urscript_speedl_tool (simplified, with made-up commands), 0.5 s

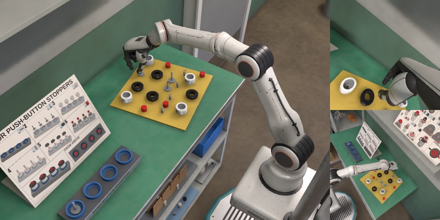R -134 1091 1251, -5 100 3, -83 -6 56, 7, tips 21 46 177, 22 87 178, 9 62 105, -14 57 94, -30 55 85. Base. Camera 1201, 0 74 67, 100 0 0

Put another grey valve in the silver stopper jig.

speedl(in_tool([-0.131, 0.045, 0.024, 0.01, -0.01, 0.01]), a=5)
rq_move(242)
set_thumb([0.000, 0.000, 0.000])
set_index([0.000, 0.000, 0.000])
set_middle([0.000, 0.000, 0.000])
set_ring([0.000, 0.000, 0.000])
set_little([0.000, 0.000, 0.000])
set_base([0.000, 0.000, 0.000])
